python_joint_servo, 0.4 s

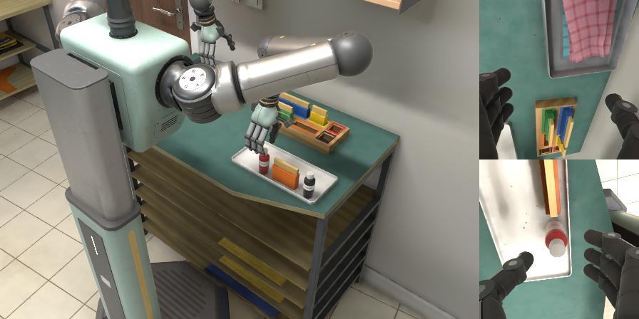R joints 115 48 -122 138 -70 6 -5, 346 -220 118, -8 0 -100, -100 0 8, 59, tips 0 -39 145, 23 37 147, 0 37 146, -23 37 146. L joints 116 40 -116 108 -63 7 -21, 574 167 197, 24 -14 -96, 97 2 24, 110, tips 0 65 145, 23 -62 147, 0 -63 146, -23 -63 147. Torso joints 771. Base. Camera -571 -910 1016, 58 50 -64, 65 -76 -1
right.servo_j([1.998, 0.843, -2.122, 2.408, -1.227, 0.105, -0.079])
right.gripper.move(0.059)
right.move_thumb(0.000, -0.039, 0.145)
right.move_index(0.023, 0.037, 0.147)
right.move_middle(0.000, 0.037, 0.146)
right.move_ring(-0.023, 0.037, 0.146)
left.servo_j([2.033, 0.692, -2.020, 1.889, -1.095, 0.114, -0.368])
left.gripper.move(0.110)
left.move_thumb(0.000, 0.065, 0.145)
left.move_index(0.023, -0.062, 0.147)
left.move_middle(0.000, -0.063, 0.146)
left.move_ring(-0.023, -0.063, 0.147)
torso.move(0.771)
base.move(0.000, 0.000, 0.000)

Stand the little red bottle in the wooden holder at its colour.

right.servo_j([1.873, 0.820, -2.165, 2.355, -1.176, -0.029, -0.115])
right.gripper.move(0.028)
right.move_thumb(0.000, -0.023, 0.145)
right.move_index(0.023, 0.020, 0.147)
right.move_middle(0.000, 0.020, 0.146)
right.move_ring(-0.023, 0.020, 0.146)
left.servo_j([2.033, 0.692, -2.020, 1.890, -1.095, 0.113, -0.368])
left.move_index(0.023, -0.063, 0.147)
left.move_ring(-0.023, -0.062, 0.146)
base.move(0.000, 0.000, -0.001)
